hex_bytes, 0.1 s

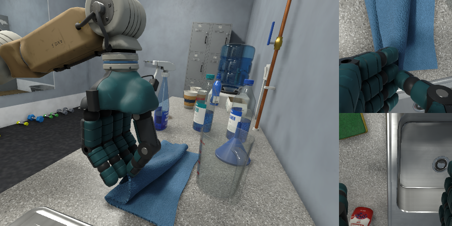R -188 95 -262, 0 100 0, 29 0 96, 156, tips 0 -96 181, 43 93 184, 14 93 184, -14 93 184, -43 93 184. L -61 205 313, 11 99 -3, 89 -12 -44, 0, tips 0 11 180, 43 -6 184, 14 -6 184, -14 -6 184, -43 -6 184. Camera 292, 3 28 96, 99 -10 0

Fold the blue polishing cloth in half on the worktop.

8008008008008008000008008008008008008008008008008008008008008008007D684585B7E380D7A3FFF800800800800800800800800800800800800800800800
